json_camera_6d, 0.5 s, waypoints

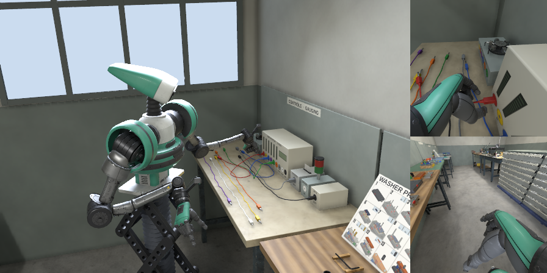R -23 381 1324, 59 81 3, -37 30 -88, 72, tips 15 -12 123, 15 106 124, 6 43 74, -10 40 66, -22 39 60. L 341 102 2233, 61 71 36, 37 15 -92, 18, tips 15 -24 124, 15 -71 125, 7 -43 73, -10 -41 63, -22 -39 57. Base. Camera 850, -5 -95 -30
{"right": {"position": [-0.023, 0.381, 1.324], "rotation": [0.714, -0.508, -0.481, -0.375, 0.303, -0.876], "gripper": 0.072, "thumb": [0.015, -0.012, 0.123], "index": [0.015, 0.106, 0.124], "middle": [0.006, 0.043, 0.074], "ring": [-0.010, 0.040, 0.066], "little": [-0.022, 0.039, 0.060]}, "left": {"position": [0.341, 0.102, 2.233], "rotation": [0.704, -0.690, 0.168, 0.370, 0.155, -0.916], "gripper": 0.018, "thumb": [0.015, -0.024, 0.124], "index": [0.015, -0.071, 0.125], "middle": [0.007, -0.043, 0.073], "ring": [-0.010, -0.041, 0.063], "little": [-0.022, -0.039, 0.057]}, "base": [0.000, 0.000, 0.000]}

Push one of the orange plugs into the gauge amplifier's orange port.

{"right": {"position": [-0.024, 0.381, 1.324], "rotation": [0.713, -0.509, -0.482, -0.375, 0.304, -0.876], "gripper": 0.071, "thumb": [0.015, -0.012, 0.123], "index": [0.016, 0.106, 0.124], "middle": [0.006, 0.043, 0.074], "ring": [-0.010, 0.040, 0.066], "little": [-0.021, 0.039, 0.060]}, "left": {"position": [0.284, 0.075, 2.173], "rotation": [0.748, -0.662, 0.039, 0.212, 0.183, -0.960], "gripper": 0.015, "thumb": [0.015, -0.026, 0.124], "index": [0.015, -0.068, 0.125], "middle": [0.007, -0.043, 0.074], "ring": [-0.010, -0.040, 0.066], "little": [-0.021, -0.039, 0.059]}, "base": [-0.001, 0.000, 0.002]}
